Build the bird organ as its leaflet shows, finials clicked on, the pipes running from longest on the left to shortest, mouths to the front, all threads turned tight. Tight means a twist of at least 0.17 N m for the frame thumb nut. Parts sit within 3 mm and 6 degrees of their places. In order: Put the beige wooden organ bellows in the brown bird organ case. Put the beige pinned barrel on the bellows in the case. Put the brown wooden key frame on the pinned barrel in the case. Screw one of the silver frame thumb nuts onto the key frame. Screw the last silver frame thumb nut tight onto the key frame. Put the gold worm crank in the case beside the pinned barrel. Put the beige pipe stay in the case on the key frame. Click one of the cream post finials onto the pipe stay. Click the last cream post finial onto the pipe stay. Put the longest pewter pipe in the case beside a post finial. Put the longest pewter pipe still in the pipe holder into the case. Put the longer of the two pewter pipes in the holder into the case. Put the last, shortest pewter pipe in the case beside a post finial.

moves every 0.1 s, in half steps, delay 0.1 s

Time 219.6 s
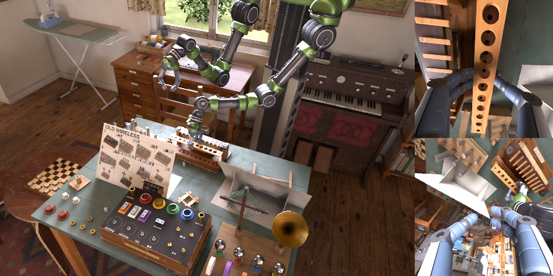C540 R458679562493588453594523527021t500480646i512519647m488519647e521698627 L492754539502600502454502411031t500524645i512476647m488476646e581694565

L493540496
hold
hold
hold
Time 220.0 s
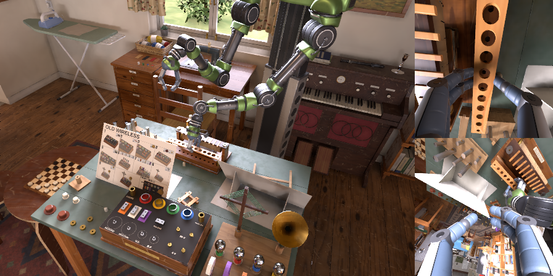C540 R459679562493588453594523527021t500480646i512519647m488519647e521698627 L491759539501600502454502411031t500524645i512476647m488476646e579692565

L497506497
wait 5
L495508497
L495510497502502500500
hold
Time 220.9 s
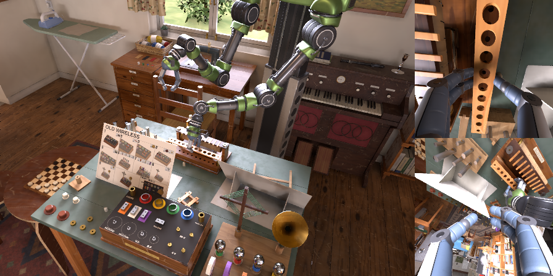C540 R458679562493588453594523527021t500480646i512519647m488519647e521698627 L491759539501600502454502411031t500524645i512476647m488476646e579693565

hold
L497512497
L497514497
L497516497
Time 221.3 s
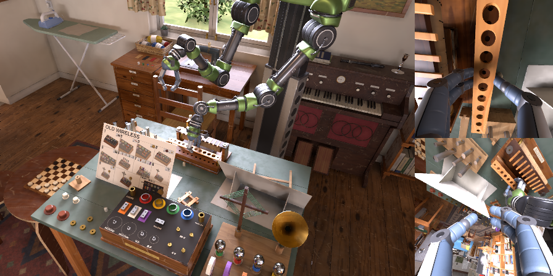C540 R458679562493588453594523527021t500480646i512519647m488519647e521698627 L491760539501600503454503411031t500524645i512476647m488476646e579693565

L495516497
L495514497
L495514497
hold
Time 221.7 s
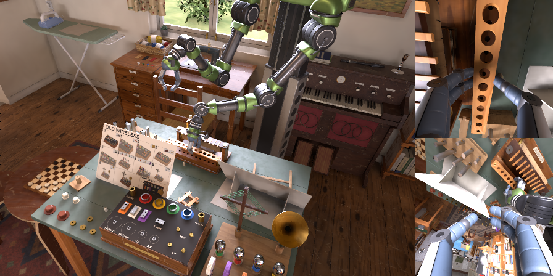C540 R458679562493588453594523527021t500480646i512519647m488519647e521698627 L491761539501600503453503412031t500524645i512476647m488476646e579692565

hold
hold
L495516497
L495524497
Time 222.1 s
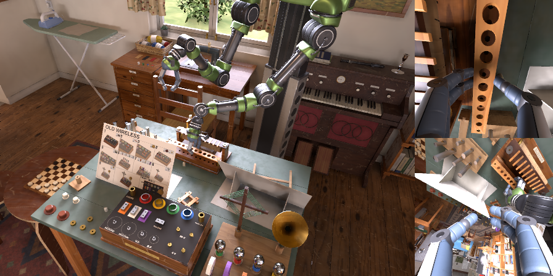C540 R458679562493588453594523527021t500480646i512519647m488519647e521698627 L491762539501600503453503412031t500524645i512476647m488476646e579692565

L495528497
L495524497
L495518497
hold
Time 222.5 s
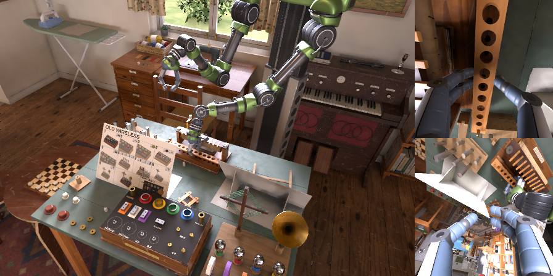C540 R458679562493588453594523527021t500480646i512519647m488519647e521698627 L491765539501600503453503412031t500524645i512476647m488476646e578692565

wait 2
Lt500494499i500506499m500505499
Lt500499500i500501500m500501500
Lt500501500i500498500m500499500
Lt500503500i500497500m500497500
Lt500503500i500496500m500496500
Lt500504500i500496500m500496500
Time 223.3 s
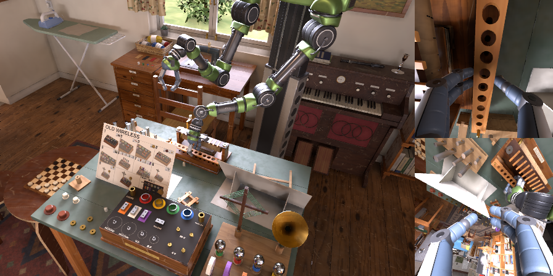C540 R458679562493588453594523527021t500480646i512519647m488519647e521698627 L491766539501600503453503412035t500527645i512474647m488474647e578692565

Lt500502500m500496500
Lm500496500
hold
hold
L496494499m500497499
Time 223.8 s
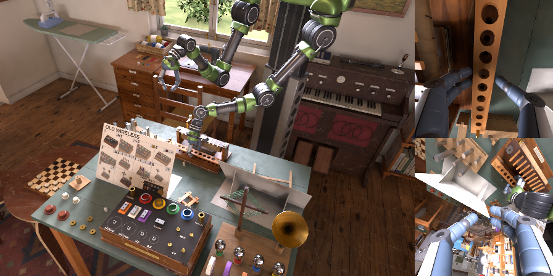C540 R458679562493588453594523527021t500480646i512519647m488519647e521698627 L491766539501600503454503411042t500530645i512471647m488471647e578692565

L496470499i500499499
L496440499500498500500
L497414497500496500500i500499500m500500501
L497392493498492500500t500501500m500501501
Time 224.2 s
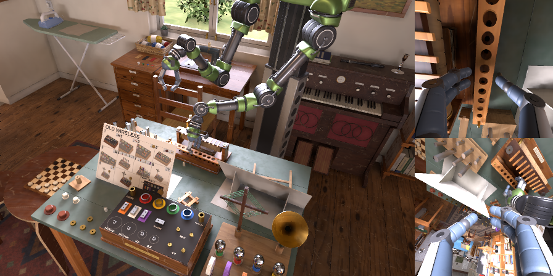C540 R459679562493588453594523527021t500480646i512519647m488519647e521698627 L491759539500600503454502411043t500530645i512470646m488469646e579692565

L501376488498490500500
L502364482496490499500
L504360476498488500500t500501500
L505360468498488500500
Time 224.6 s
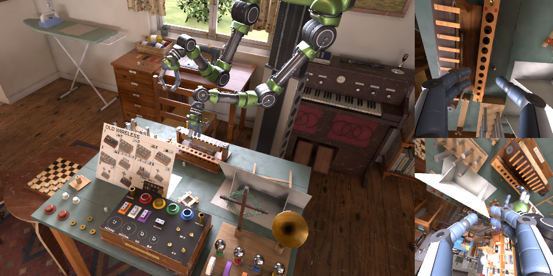C540 R458679562493588453594523527021t500480646i512519647m488519647e521698627 L491737538500600501459501409044t500530645i512469647m488470647e580693565

L507362461499488498500
L510364451497490497500
L514368442497490497500
L516374432496490499500
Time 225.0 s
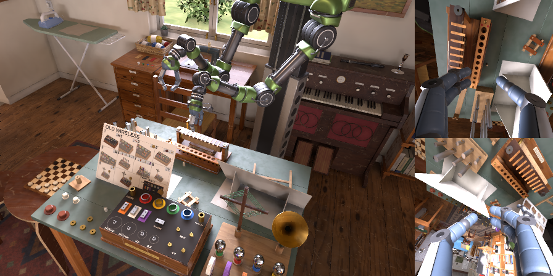C540 R458679562493588453594523527021t500480646i512519647m488519647e521698627 L493712531500600499465500406044t500531645i512469647m488470647e575690562

L521380421496488499500
L523386413496488499500
L525390405498488500500
L525394401498490500500
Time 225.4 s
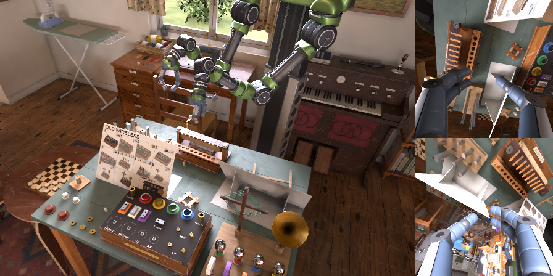C540 R458679562493588453594523527021t500480646i512519647m488519647e521698627 L497691518500600497472498404044t500531645i512469647m488470647e569684556

L526396399496490499500
L526396399497490497500
L525392401497488497500
L524394409496488499500
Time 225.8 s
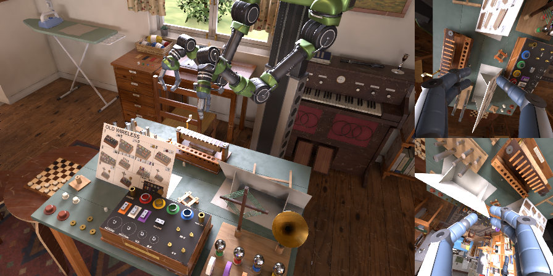C540 R459679562493588453594523527021t500480646i512519647m488519647e521698627 L502672502501600496478496403044t500531645i512469647m488470647e564675546

L518400422496490499500
L515416438496492499500
L508436457
L504460472
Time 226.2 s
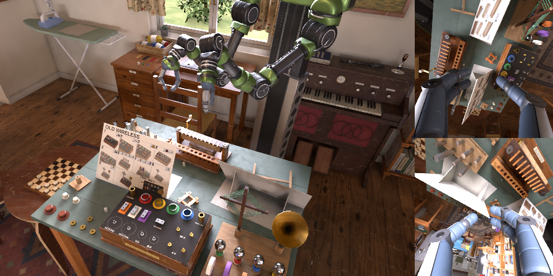C540 R459679562493588453594523527021t500480646i512519647m488519647e521699627 L506656489502600494484495401044t500531645i512469647m488470647e559664536

L499482485500498500500
hold
hold
L495502495
hold
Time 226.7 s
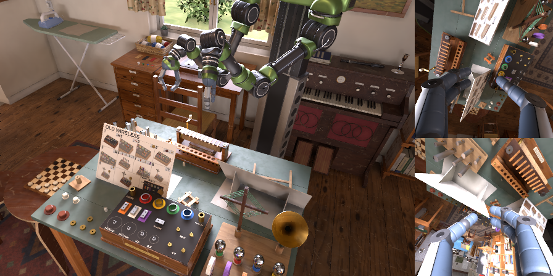C540 R459679562493588453594523527021t500480646i512519647m488519647e521699627 L507652487502600495485495401044t500531645i512469647m488470647e558660534

B502499503
B508495513
B518489527
B528483540
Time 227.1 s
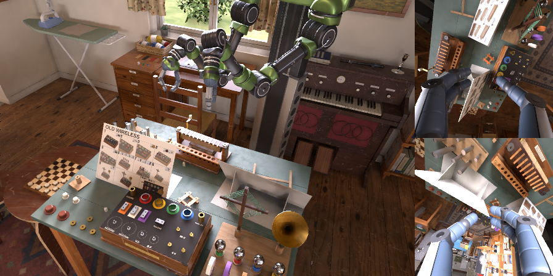C540 R459678558493588452593523530021t500480646i512519647m488519647e520699625 L509651485501600494487495401044t500531645i512469647m488470647e558660533

B536478552
B543475562
B548473569
B551472574
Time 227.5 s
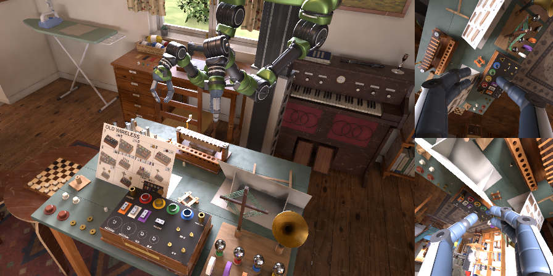C540 R453679529502588452587523544021t500480646i512519647m488519647e504698608 L514652465503600495504495400044t500531645i512469647m488470647e556660522

B552472576
B551472575
B548473570
B545475562
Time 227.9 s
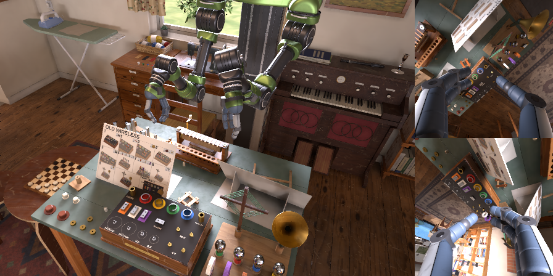C540 R454679490512588454575522562021t500480646i512519647m488519647e488698579 L528652441504600496526495403044t500531645i512469647m488470647e558660507

B543480553
B532484541
B519489530
B507494516
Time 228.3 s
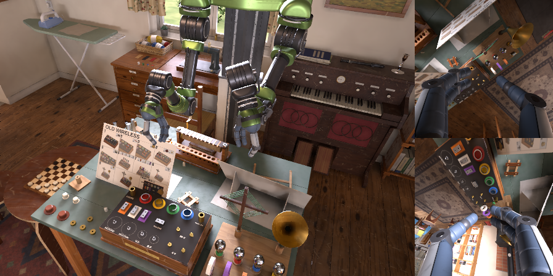C540 R459681461519588457565522573021t500480646i512519647m488519647e480700557 L539654423505600497539496408044t500531645i512469647m488470647e559662496

B499495508
B495486512
B496472524
B498459535
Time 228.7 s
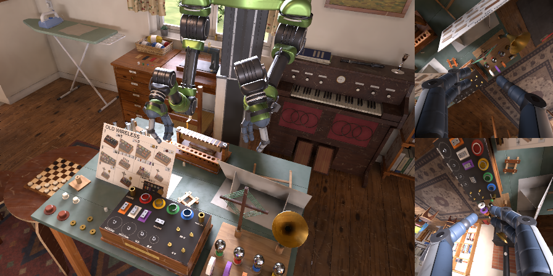C540 R463678462520588457562523575021t500480646i512519647m488519647e478700554 L545652427504600496543495410044t500531645i512469647m488470647e559663496

B499451542
B498446546
B498445547
B498449544
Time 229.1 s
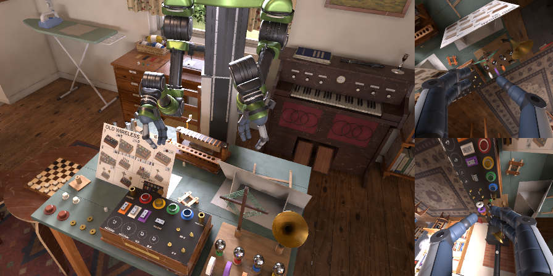C540 R458679455526588460552522582021t500480646i512519647m488519647e464700550 L543652432505600497554495416044t500531645i512469647m488470647e552662503

B498458538
B498469529
B499481517
hold
